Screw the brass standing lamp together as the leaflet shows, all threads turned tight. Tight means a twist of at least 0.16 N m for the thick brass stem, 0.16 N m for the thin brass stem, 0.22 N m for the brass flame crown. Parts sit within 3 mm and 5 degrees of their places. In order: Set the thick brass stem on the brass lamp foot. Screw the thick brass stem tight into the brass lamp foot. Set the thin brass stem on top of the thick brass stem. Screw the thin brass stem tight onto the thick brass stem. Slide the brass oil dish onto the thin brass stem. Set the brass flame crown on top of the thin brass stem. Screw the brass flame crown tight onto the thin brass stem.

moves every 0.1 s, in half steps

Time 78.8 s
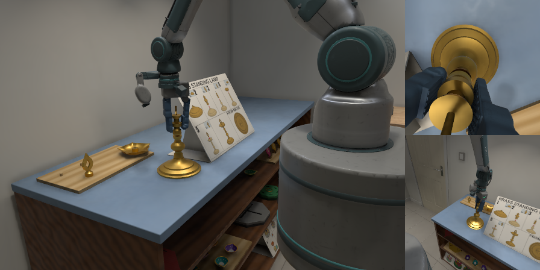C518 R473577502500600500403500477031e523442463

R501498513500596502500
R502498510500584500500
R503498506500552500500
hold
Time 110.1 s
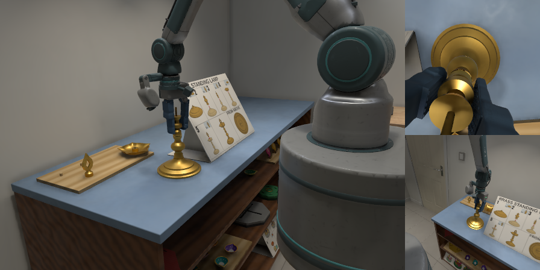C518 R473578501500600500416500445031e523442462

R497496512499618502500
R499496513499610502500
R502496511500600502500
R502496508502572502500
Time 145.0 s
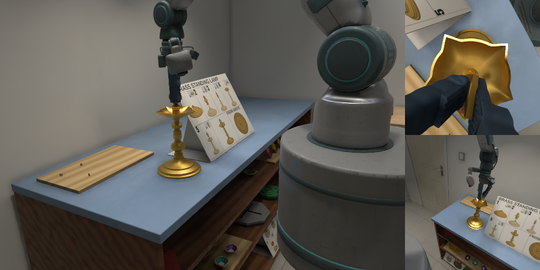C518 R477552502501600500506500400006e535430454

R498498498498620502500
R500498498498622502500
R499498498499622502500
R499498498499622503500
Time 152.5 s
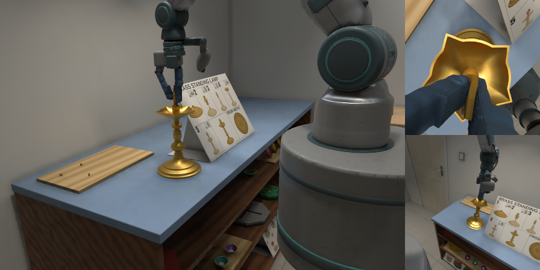C518 R477553503500600500599500489006e535430455

R500498496500620502500
R499498496500622500500
R498498497500622500500
R499498496499622501500
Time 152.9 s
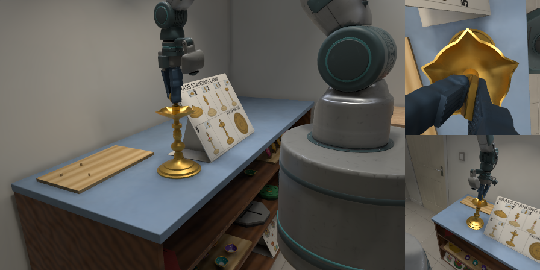C518 R477553502501600500547500412006e535431454

R499498497499622502500
R499498497499622502500
R498498498500622502500
R498498498500622502500
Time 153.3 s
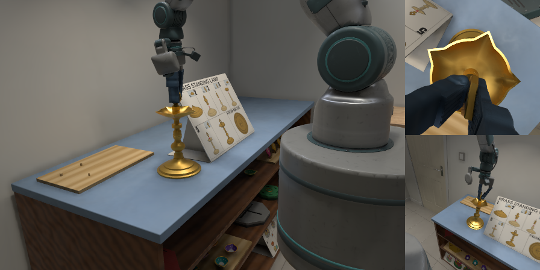C518 R476553502501600500473500404006e535431454

R499498498501620502500
R500498500498620501500
R500498500498622501500
R500498500499622502500
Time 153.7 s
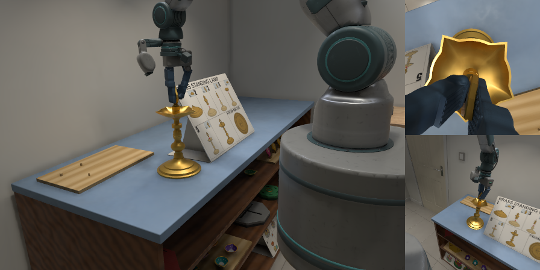C518 R476553503501600500410500457006e534431455

R500498500499622502500
R502498500500622502500
R502498500500622502500
R502498500500622502500
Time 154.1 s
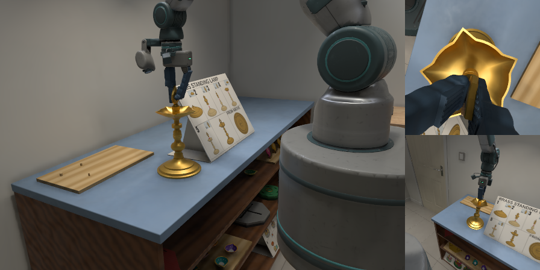C518 R476553504500600500414500551006e534431455

R502498499498622501500
R503498500498622501500
R504498498499622502500
R504498497499622502500
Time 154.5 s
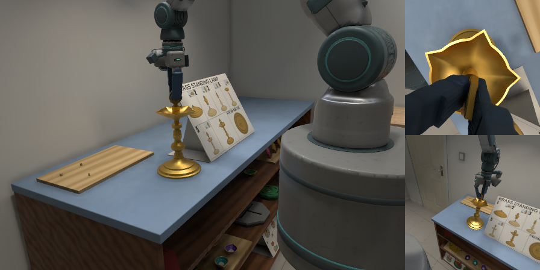C518 R477553504500600500483500598006e535431455

R503498497499616502500
R502498496500606502500
R502498498500578502500
R501498497501540502500
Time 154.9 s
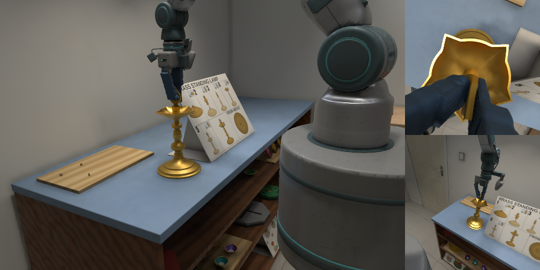C518 R477553504500600500546500589006e535431455

hold
hold
hold
R499498498501500502540
R499498498501502502540
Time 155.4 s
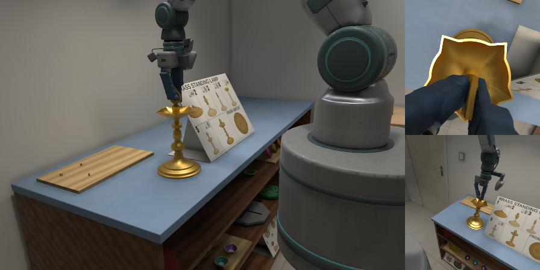C518 R477553504500600500548500588007e535431455

R499498498501502502540
R502496499500498500529
R503496510500474500500
R504498520500446500500
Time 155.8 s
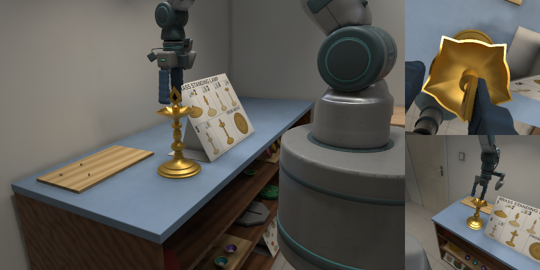C518 R477553504500600500542500591054e535431456

R498498528500416500500
R487498525501396502500
R482498511500384502500
R480498497500382500500
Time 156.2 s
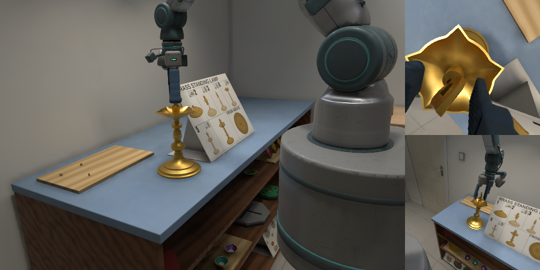C518 R475553509499600499475501597054e533433459

R479496486502384500500
R480498481502384501500
R486498476502384501500
R489498475500384500500
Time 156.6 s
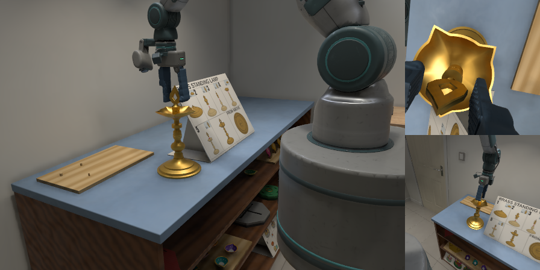C518 R471553506500600500412500547054e531434457

R495498473500384500500
R500498471500384500500
R508496471500384500500
R512496473500384500500
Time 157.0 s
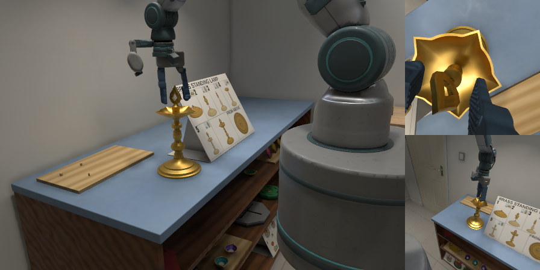C518 R470553501500600500403500477054e531432454

R516498478500384500500
R520498482500384500500
R525498485500384500500
R528496488500384500500
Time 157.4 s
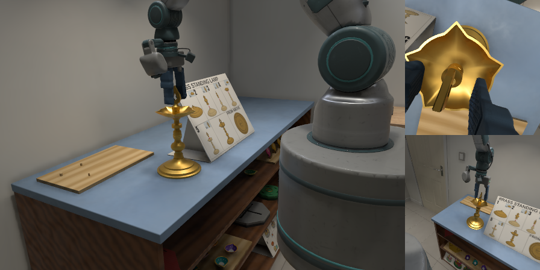C518 R473553497500600500451500413054e534430452

R528498494500384500500
R529498500500384500500
R528498508502384498500
R526498512502384498500
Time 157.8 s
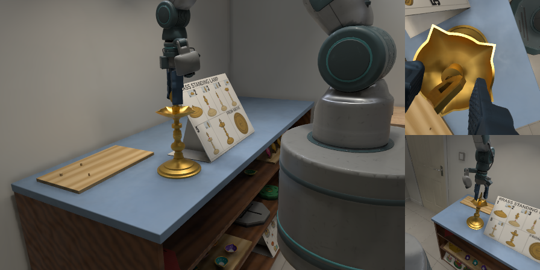C518 R479553496500600500531500405054e537428451

R521496516501384498500
R519498518500384500500
R515498522500384500500
R510498524502384499500
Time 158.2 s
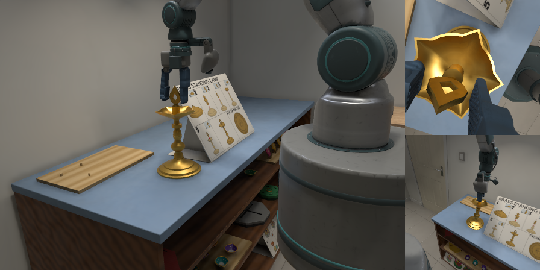C518 R483553501500600500595500468054e539428453

R500496525502384499500
R492498521502386500500
R485498511502402500500
R479498502502424501472
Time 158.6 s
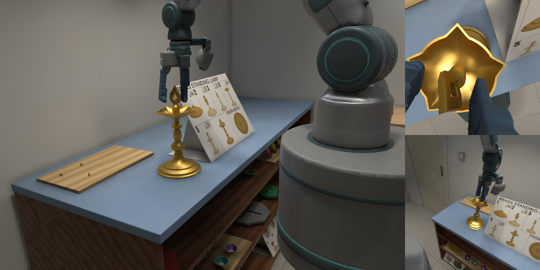C518 R482553505500600500593500538054e537430455

R478498491500456500500
R480498487
R488498489
hold
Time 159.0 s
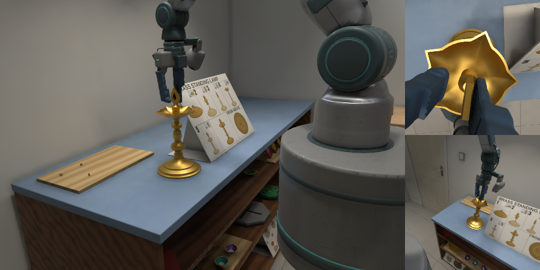C518 R478553504500600500579500561028e535431455

hold
hold
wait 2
R501496498502500501474
hold
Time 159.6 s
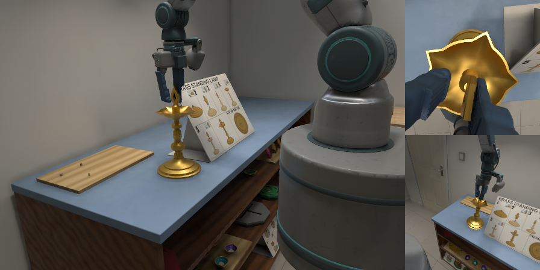C518 R477553504500600500579500561024e535431455

hold
hold
R502498497
hold
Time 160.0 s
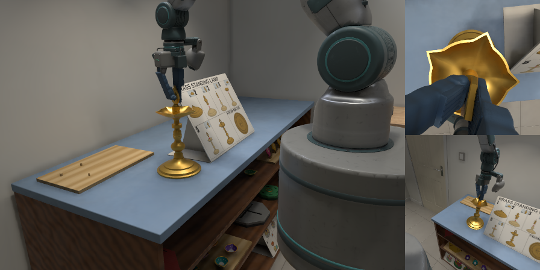C518 R477553504500600501579500561007e535431455

R502498497499520502500
R502498494499556502500
R502498494499590502500
R501498494499610502500
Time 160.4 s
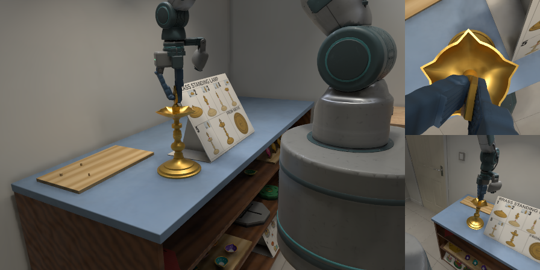C518 R477553503500600501598500521006e535430455

R501498492497618501500
R501498492498620502500
R499498492498622502500
R497498492499622503500
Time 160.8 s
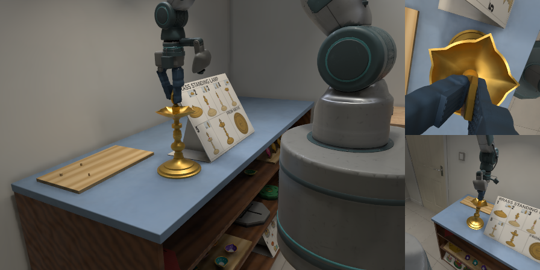C518 R477553503501600501580500440006e535430454

R499498494499622503500
R497498494497622503500
R496498495498622503500
R495498496499622502500
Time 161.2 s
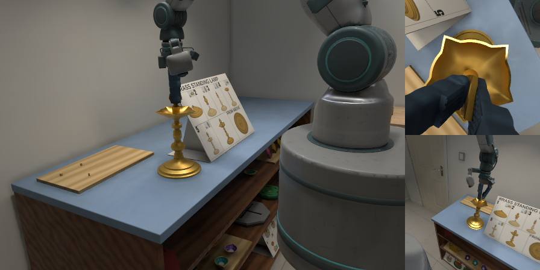C518 R477553502501600500506500400006e535431454

R496498497500622502500
R496498498500622502500
R498498499501622502500
R497498499499620503500
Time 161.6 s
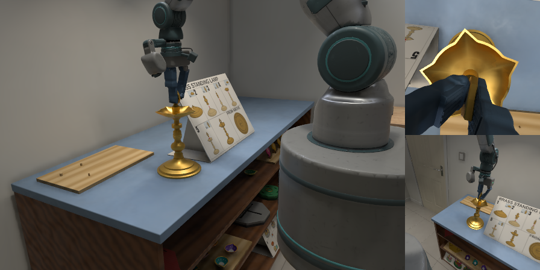C518 R476553502501600500436501424006e534431455

R497498500500620503500
R499498502500622503500
R499498502501622503500
R500498500500622502500
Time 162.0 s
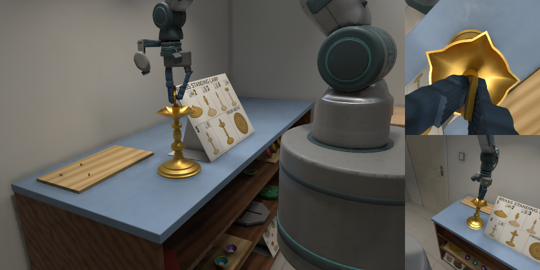C518 R476553503501600499400501499006e534431455

R502498500500622502500
R502498502500622502500
R503498501500622500500
R504498499500622500500
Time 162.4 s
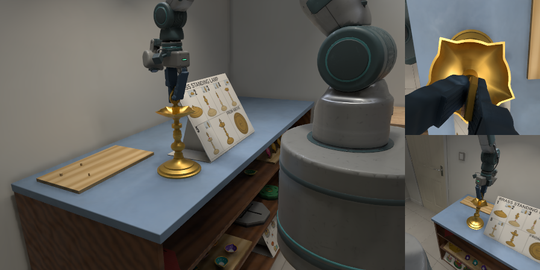C518 R476553504500600499443501582006e534431456

R504498498500622500500
R505498498500622500500
R505498497499616502500
R504498496500606500500
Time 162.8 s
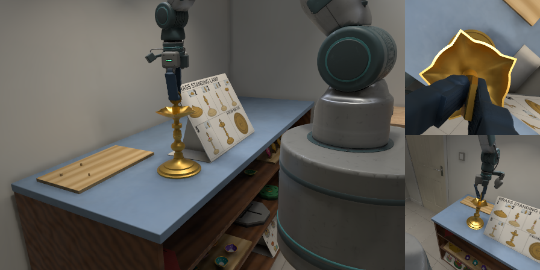C518 R477553504499600500523500597006e535431455

R503498495500578500500
R503498497500538500500
hold
hold
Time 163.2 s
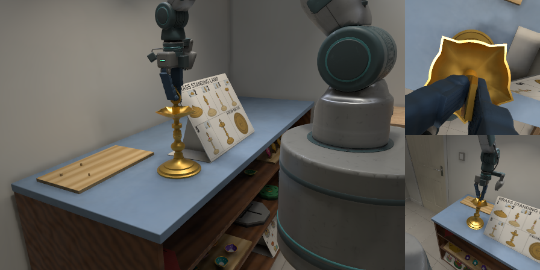C518 R477553504500600500547500588006e535431455

R503498496500502500540
R501498497500502500540
R501498497500502500540
R502496499500496500536
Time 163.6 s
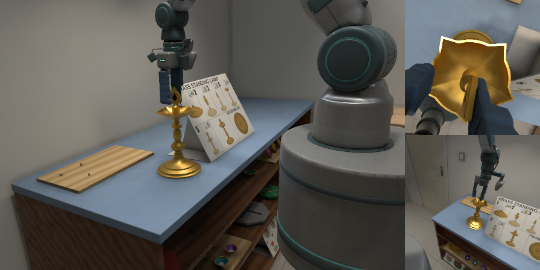C518 R477553504500600500548500588044e535431455

R505496509500472500500
R504498520500442500500
R496498526500412500500
R485498526501390502500
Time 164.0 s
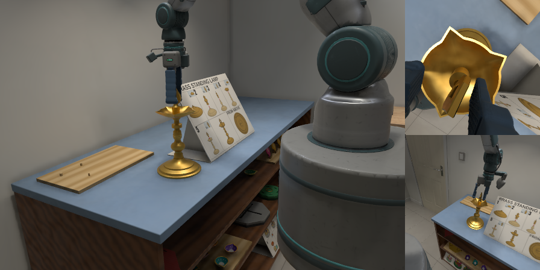C518 R477553507500600500514500599054e535432457

R477498511500378502500
R476498496502376500500
R478496483502376501500
R481498476502376501500
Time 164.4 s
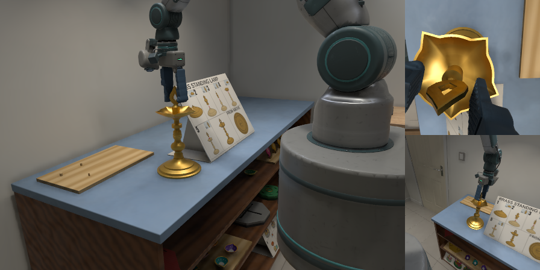C518 R472553508500600500433500574054e532434458

R487498475500376500500
R493498473500378500500
R498498470500378500500
R505498471500376502500
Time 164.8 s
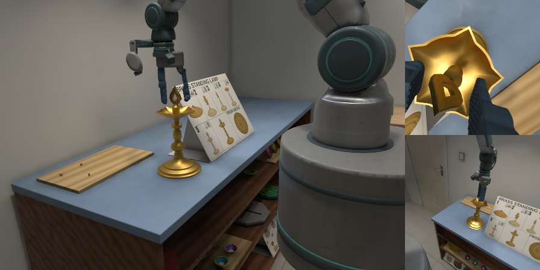C518 R470553502500600500401500485054e531433456

R511496474500376500500
R520496480500380500500
R525498495500396500500
R528498510500420500472
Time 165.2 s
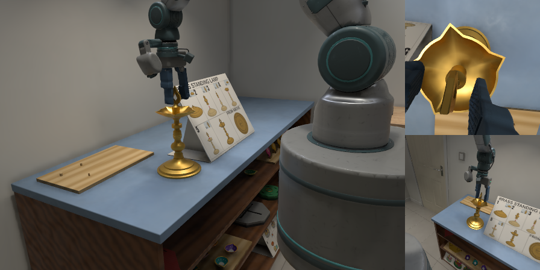C518 R474553499500600500442500419054e533431453

R523498518500454500500
R514498515
hold
R503496501
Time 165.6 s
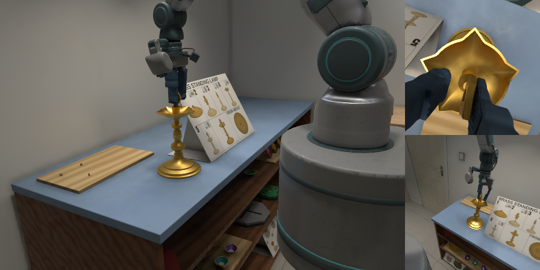C518 R476553502500600499453500412026e535431455

hold
hold
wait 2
R502498499500500500474
hold
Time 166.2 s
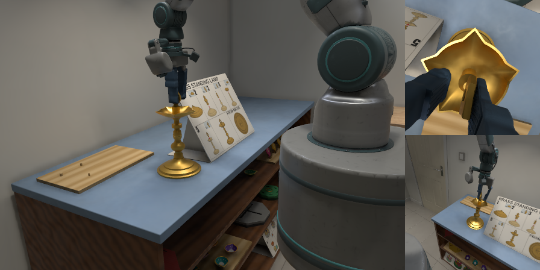C518 R476553502500600500453500412025e535431455

hold
hold
hold
hold
